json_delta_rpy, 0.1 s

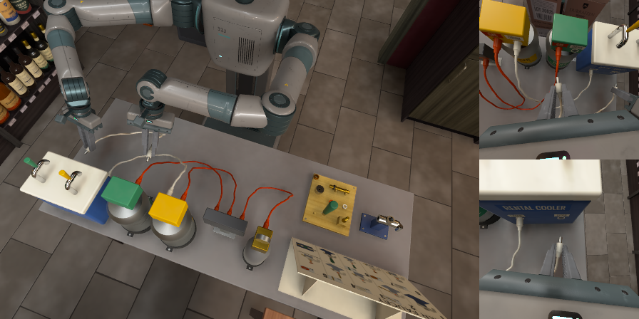R 648 -415 112, 32 -6 -95, -17 -99 1, 15. L 640 -127 244, 34 -12 -93, 21 -96 20, 15. Base. Camera 967 268 1081, -43 -11 -90, -33 94 4

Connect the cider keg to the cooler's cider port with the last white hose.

{"right": {"position": {"x": 10.1, "y": -1.7, "z": -8.1}, "rotation": {"roll": -0.6, "pitch": 0.1, "yaw": 2.6}, "grip": 0.00}, "left": {"position": {"x": 18.3, "y": -7.8, "z": -5.9}, "rotation": {"roll": -0.5, "pitch": -0.7, "yaw": -3.6}, "grip": 0.00}}
